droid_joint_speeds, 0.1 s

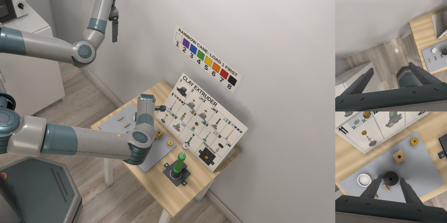R joints 69 26 -100 78 -106 67 -96, 638 -158 33, 0 0 -100, -45 -89 0, 67. L joints 66 -24 51 87 -64 -116 -50, 675 308 310, 0 0 -100, 0 -100 0, 128. Torso joints 807. Base. Camera 146 -857 1434, 39 44 -81, 85 -51 13

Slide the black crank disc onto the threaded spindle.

[-0.02, -0.01, 0.00, -0.03, -0.01, -0.02, -0.01, 0.48, 0.00, 0.00, 0.00, 0.00, 0.00, 0.00, 0.00, 0.00, 0.000, 0.000, 0.000, 0.00]
